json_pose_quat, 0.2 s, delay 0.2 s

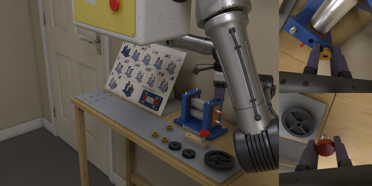R 273 -260 138, 0 1 -100, 50 -87 0, 34. L 438 -27 159, 0 1 -100, 85 53 0, 24. Base. Camera -568 -680 668, 61 68 -40, 75 -67 1
{"right": {"position": [0.273, -0.260, 0.138], "rotation": [0.002, -0.967, -0.257, -0.002], "gripper": 0.034}, "left": {"position": [0.438, -0.027, 0.159], "rotation": [0.001, -0.485, -0.874, -0.003], "gripper": 0.024}, "base": [0.000, 0.000, 0.000]}

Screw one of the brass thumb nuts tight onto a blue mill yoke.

{"right": {"position": [0.273, -0.261, 0.139], "gripper": 0.000}, "left": {"position": [0.439, -0.029, 0.159], "rotation": [0.000, -0.817, -0.576, -0.003], "gripper": 0.015}}
